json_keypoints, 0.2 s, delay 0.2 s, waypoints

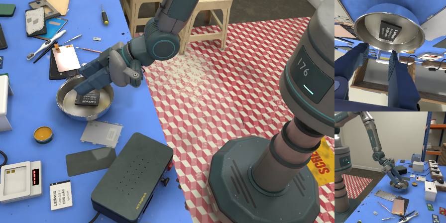R 756 -107 76, 77 -11 -63, 20 98 7, 51. Camera 744 438 643, -25 -58 -77, -96 28 10
{"arm": {"points": [663.9, -93.2, 151.5, 749.1, -141.7, 73.6, 763.6, -71.9, 78.8]}}

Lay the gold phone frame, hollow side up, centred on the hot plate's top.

{"arm": {"points": [619.8, -175.2, 161.7, 702.6, -236.8, 82.5, 721.9, -138.5, 89.9]}}
